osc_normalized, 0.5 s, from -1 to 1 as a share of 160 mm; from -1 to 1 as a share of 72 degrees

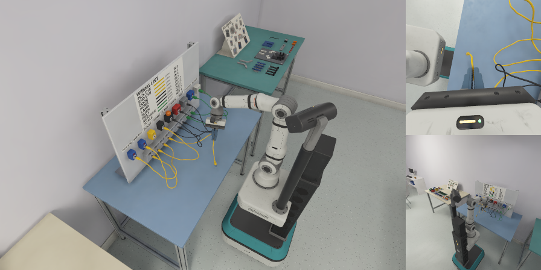R 405 55 197, -12 35 -93, 96 29 -1, 3. Base. Camera -20 948 1254, 34 -60 -72, -87 -49 0

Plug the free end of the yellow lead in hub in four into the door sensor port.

[0.033, -0.123, -0.333, 0.004, -0.003, -0.191, 1.00, 0.000, 0.000, 0.000]
